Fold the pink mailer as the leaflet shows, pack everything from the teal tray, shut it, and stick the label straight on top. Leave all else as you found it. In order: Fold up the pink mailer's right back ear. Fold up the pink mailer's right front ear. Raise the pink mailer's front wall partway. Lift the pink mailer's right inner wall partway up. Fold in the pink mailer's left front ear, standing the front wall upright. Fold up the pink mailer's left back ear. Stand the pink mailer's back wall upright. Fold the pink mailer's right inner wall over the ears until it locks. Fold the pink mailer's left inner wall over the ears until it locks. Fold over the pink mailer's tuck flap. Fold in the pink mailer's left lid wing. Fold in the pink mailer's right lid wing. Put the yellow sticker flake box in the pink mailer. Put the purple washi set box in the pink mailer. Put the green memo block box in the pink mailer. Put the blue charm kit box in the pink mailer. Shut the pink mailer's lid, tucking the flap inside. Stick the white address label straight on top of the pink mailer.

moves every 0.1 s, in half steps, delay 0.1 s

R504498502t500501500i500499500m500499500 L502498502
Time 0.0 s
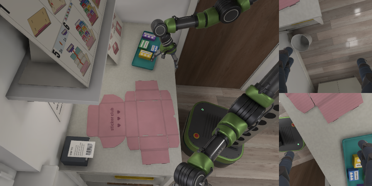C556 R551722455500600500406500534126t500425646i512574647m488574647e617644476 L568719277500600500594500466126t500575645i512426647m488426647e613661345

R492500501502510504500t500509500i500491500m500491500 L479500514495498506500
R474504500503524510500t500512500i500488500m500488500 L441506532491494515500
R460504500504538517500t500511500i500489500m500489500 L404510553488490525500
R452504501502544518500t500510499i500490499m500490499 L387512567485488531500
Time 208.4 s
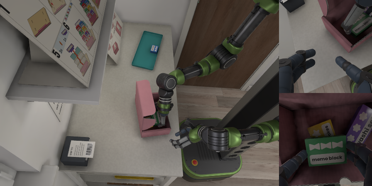C556 R541743374490599498483500598076t500456645i512548646m488549647e619683434 L559726339436577506546532583041t500529646i512472647m488471647e670685341

hold
R500500500
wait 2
R502500502
Rt500509500i500492500m500493500
Rt500504500i500496500m500497500
Rt500499500i500501500m500501500
Rt500498500i500502500m500502500
Rt500497500i500503500m500503500
Rt500496500i500504500m500504500
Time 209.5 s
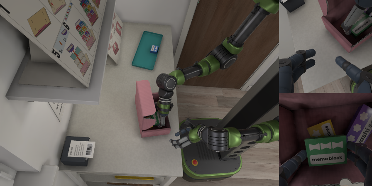C556 R541743374490599499483500598079t500454645i512550646m488550647e619683434 L559726339436577506546532583041t500529646i512472647m488471647e670685341

Rt500492500i500504500m500504500
Rt500494500i500501500m500501500
hold
hold
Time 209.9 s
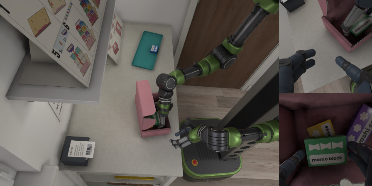C556 R541743374490599498483500598089t500447645i512553646m488553647e619683434 L559726339436577506546532583041t500529646i512472647m488471647e670685341

hold
hold
R502498500
hold
R502498502
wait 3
R502474502
R504454504500498502500
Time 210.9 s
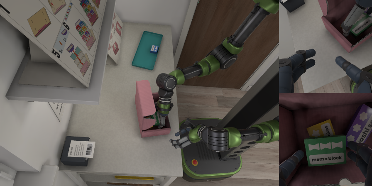C556 R541743374490599498483500598089t500447645i512553646m488553647e619683434 L559726339436577506546532583041t500529646i512472647m488471647e670685341

R514452519501488512500
R524466539500478522500
R528474563501472530500
R520470582501470536500
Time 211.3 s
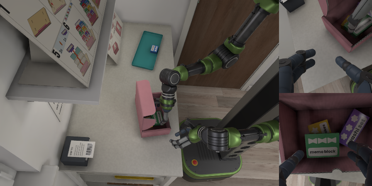C556 R543736378483598497476498597089t500446645i512553646m488553647e623684436 L559726339436577506546532583041t500529646i512472647m488471647e670685341

R504460601501474534500
R489452613501480530500
R474448622502490522500
R466450625500498516500
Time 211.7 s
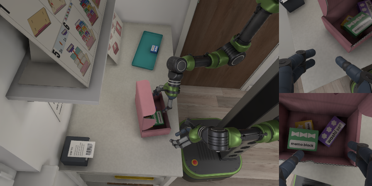C556 R543730394465594494463493593089t500446645i512553646m488553647e634686444 L559726339436577506546532583041t500529646i512472647m488471647e670685341

R459456629499504510500
R457460629499508506500
R457466631500512504500
R459470633500514502500
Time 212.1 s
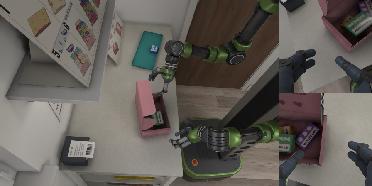C556 R536723414460591493465491593089t500446645i512553646m488553647e636686446 L559726339436577506546532583041t500529646i512472647m488471647e670685341

R465476633498516500500
R469480636498518498500
R473484636496520496500
R479488639496522496500
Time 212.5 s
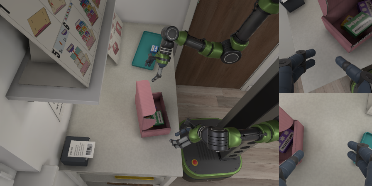C556 R529719436460591495473493596089t500446645i512553646m488553647e632686447 L559726339436577506546532583041t500529646i512472647m488471647e670685341

R484490641496522496500
R491494640496522496500
R497500640499524494500
R505506639497524494500
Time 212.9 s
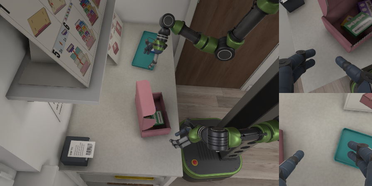C556 R526718458462592498485496599089t500446645i512553646m488553647e626685451 L559726339436577506546532583041t500529646i512472647m488471647e670685341

R511510640497526494500
R519516638497526494500
R525524635497526492500
R532534632497528492500
